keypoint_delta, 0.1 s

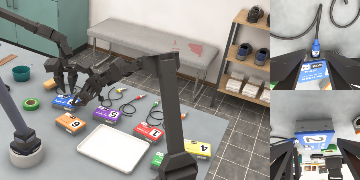R -159 700 1020, -69 71 17, -24 0 -97, 66. L -206 708 1086, 16 93 -33, 94 -25 -24, 29. Camera 748, 5 53 85, 100 -9 0

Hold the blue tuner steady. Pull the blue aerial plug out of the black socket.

L500500500
